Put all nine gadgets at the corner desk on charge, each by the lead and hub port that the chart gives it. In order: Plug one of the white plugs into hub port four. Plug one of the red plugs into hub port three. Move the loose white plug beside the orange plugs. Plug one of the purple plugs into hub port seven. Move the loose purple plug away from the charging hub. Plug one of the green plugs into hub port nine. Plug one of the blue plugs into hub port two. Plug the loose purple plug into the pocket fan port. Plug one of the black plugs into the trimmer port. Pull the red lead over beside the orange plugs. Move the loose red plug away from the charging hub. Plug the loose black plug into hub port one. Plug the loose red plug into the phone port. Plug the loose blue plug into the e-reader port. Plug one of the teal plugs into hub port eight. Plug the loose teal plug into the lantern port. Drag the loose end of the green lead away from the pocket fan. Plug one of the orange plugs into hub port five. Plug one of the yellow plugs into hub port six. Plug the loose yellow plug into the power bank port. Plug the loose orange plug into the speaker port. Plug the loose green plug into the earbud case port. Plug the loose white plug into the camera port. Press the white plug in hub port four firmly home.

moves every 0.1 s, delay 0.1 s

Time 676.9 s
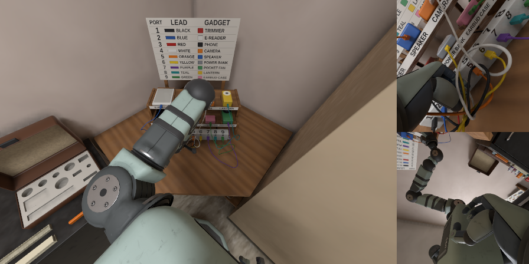C552 R526632241501409541406514532014t515521591i514558592m506536562r491534555e578627160 L483667366505597525484525405000t518463568i514454606m505463562r492466555e500561330 E539552

L498488500494499502500i497480501
L497480502491499502500i497483501e509477487
L498472501490500501500i500504499e505469486
L498464499492500500500i502517498e498463486
L498462498495500500500i503518497
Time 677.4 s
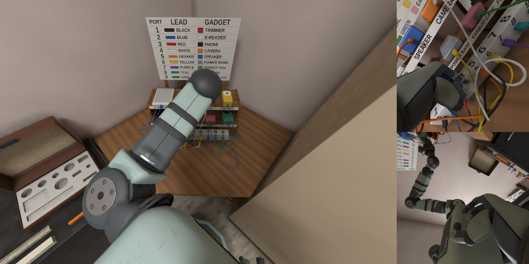C552 R526632240501409541406514532014t515521591i514558592m506536562r491534555e578627159 L483657365502599512484512402000t518463568i512443608m505463562r492466555e503552324 E539552

L498466499i502512497
L498475499
L499488500
Li500499500
Li500499500
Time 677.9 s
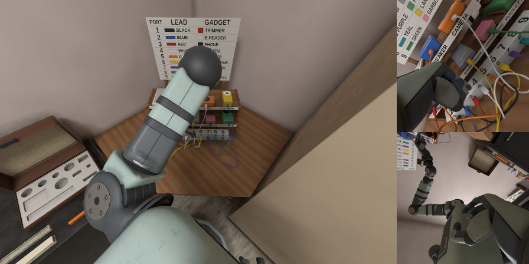C552 R526632240501409541406514532014t515521591i514558592m506536562r491534555e578627159 L482644365501600509484509402000t517463568i515461604m505463562r492466555e500537318 E539552

hold
L500491498500501500500i500499500
L503474495500503500500i500499500
L507460492500507500500
L511455491499511500500i500499500
